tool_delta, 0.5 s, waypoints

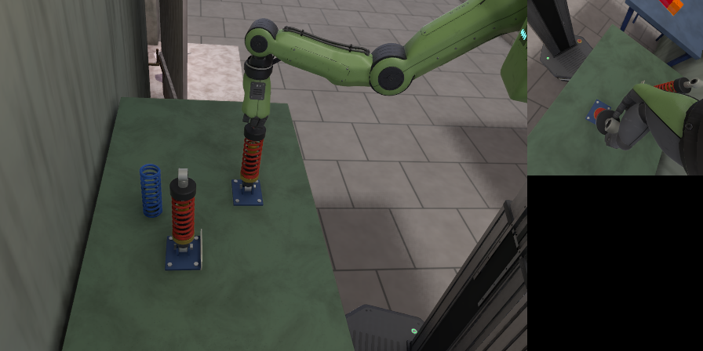R 57 637 948, -3 83 56, 3 56 -83, 19, tips 15 23 124, 15 70 125, 6 44 73, -10 40 65. Base. Camera 916, 8 66 75, 99 -11 0

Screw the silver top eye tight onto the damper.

R500500503500500500492t500507501i499497501m500500500r500500501 B500500500
